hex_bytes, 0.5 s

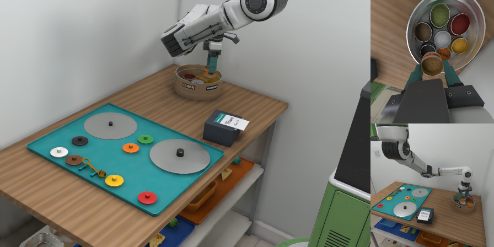R 186 758 1801, 0 100 -1, -8 1 100, 54. Base. Camera 893, 5 50 86, 100 -10 0

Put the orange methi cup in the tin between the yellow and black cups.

6CF9B2802800800800855800800800
